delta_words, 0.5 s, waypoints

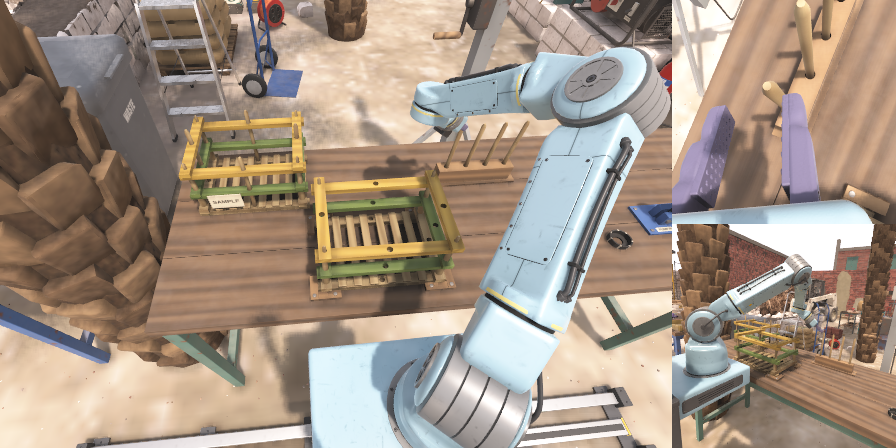R 326 533 693, 62 64 45, 58 0 -81, 34. Base. Head -6 54. Camera 756, 0 81 58, 100 0 0

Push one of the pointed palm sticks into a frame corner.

R right 19 down 36 away 19 tipaway 0 close 34 B500500500
